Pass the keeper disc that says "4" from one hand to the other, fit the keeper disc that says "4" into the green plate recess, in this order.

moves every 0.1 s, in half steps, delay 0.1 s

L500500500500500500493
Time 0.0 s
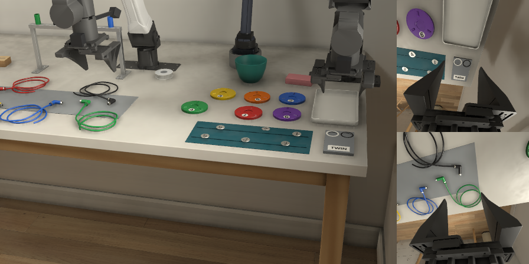C527 R432616560501600501596499473075 L575620520499600501596501473075

L484502500
L458504505502500498488
L432508505
L410512504501500496488
L397516504
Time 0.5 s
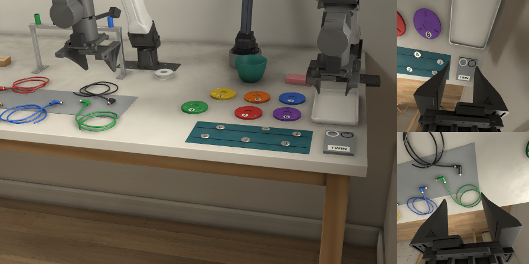C527 R432616560501600501596499473075 L567621521500600501596501473046

L391522503500500498491
L389528501500500498500
L389532503
L397540500500500498500
L409546498498500498500
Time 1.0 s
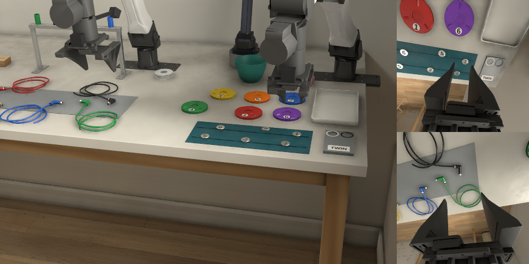C527 R432616560501600501596499473075 L544626521500600500596500473035

L436552502
L461554508501500496500
L479546509
L493534507
L499526506
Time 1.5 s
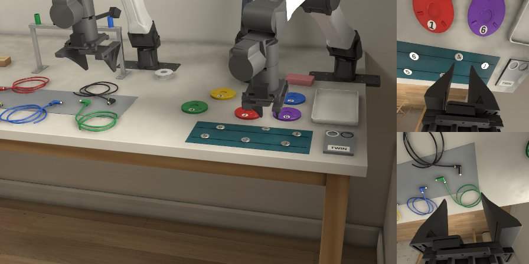C527 R432616560501600501596499473075 L532635522500600500596500473035

hold
hold
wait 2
L495512507498498502497
L487512510495498507500
L484516513493496509500
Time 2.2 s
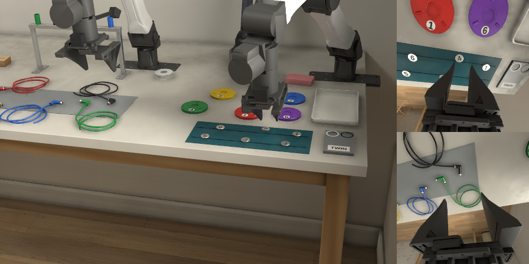C527 R432616560501600501596499473075 L532636522500600500596500473032

L483512511490496512500
L486506504
L490500502491498509500
L492496501495498507500
hold
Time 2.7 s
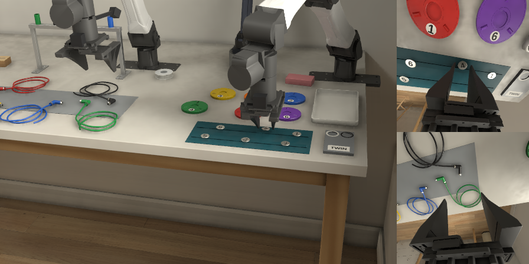C527 R432616560501600501596499473075 L530642524495600496597503475032

hold
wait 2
L494508503500500502500
L495522505504500499500
L495522505
hold
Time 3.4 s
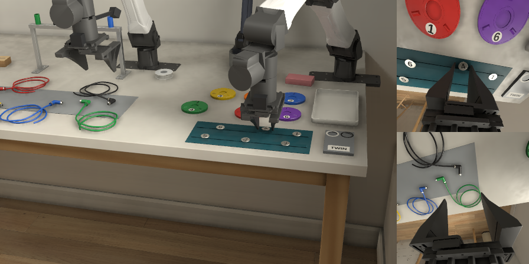C527 R432616560501600501596499473075 L530643524495600495597504475032

hold
hold
hold
L495520505504500499485
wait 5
R521496503492504487495 L498494502495508509500
R543492503486506474487 L502468498487516520500
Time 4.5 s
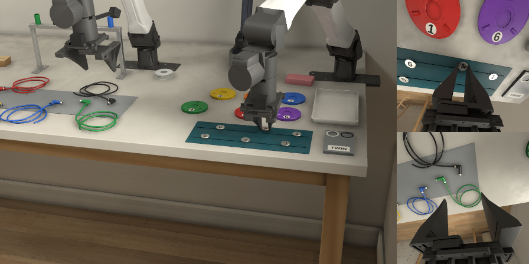C527 R432616560501600501596499473075 L530643524495600495597504475019

R570486505477510459500 L500448502477526532500
R588478504474510447492 L494432503470534541500
R598476505471512442500 L491424505467538546500
R602476506468512440492 L487426510465540546500
R604478506470510440500 L482434517467540546500
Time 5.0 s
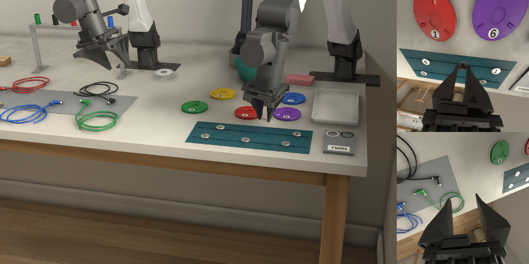C527 R447614560530594486590467470054 L530634524473595484588518456019

R608478505470508440493 L477442524466540544500
R606478504470508438500 L473446533468542543500
R604478502470508438493 L470448539468544543500
R603478500470508438500 L466450544466542544500
R603482498470508438500 L464454544467542546500
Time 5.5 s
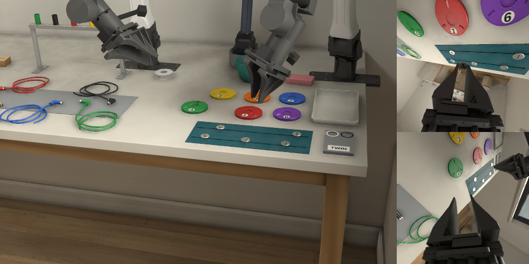C527 R469610561565568465564427476032 L524622530439576477563528428019

R603486496472506440500 L460458545467542546500
R598492495474506439500 L457462547469544545500
R589500488477506445500 L457466549468542543500
R577504488482506452500 L459470551468542543500
R561506488488504461500 L457480551468542543500
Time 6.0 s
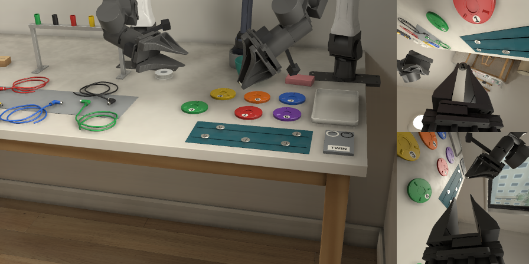C527 R489609557582526449525404491032 L516614538413547485530524407019

R544506495494502473500 L455488552472542541500
R525506502498500484500 L459490551475538536500
R513506504501500492500 L464494544481532531500
L475500536486526525500
L482504529491520518500
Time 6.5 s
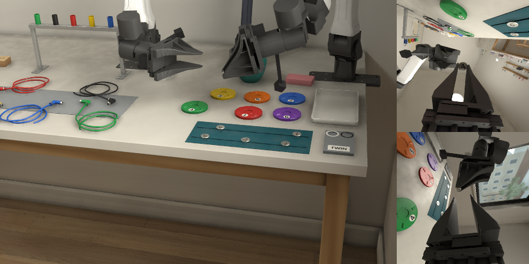C527 R497608555584506446506400499032 L507610547402519503498507400019

hold
hold
hold
hold
hold
R509510491502500498500
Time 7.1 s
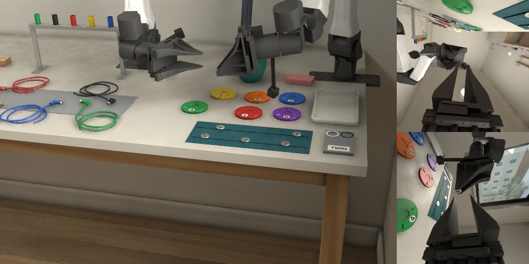C527 R498608555584506446506400498032 L505609550401511509491501400019

R517512479499498496500
R526516470499498494500
R531514465497496492497
R535514464496496490497
R535516466496496490500
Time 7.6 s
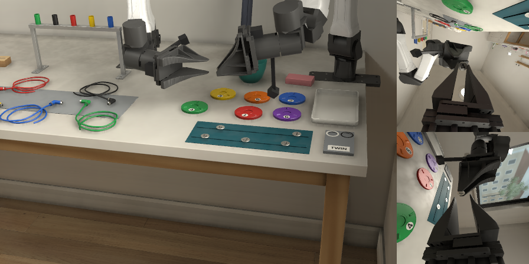C527 R502612551585503448502400498029 L505609550401511509491501400019

R530512473499498492500
R523506480499498494500
R514502488
hold
hold
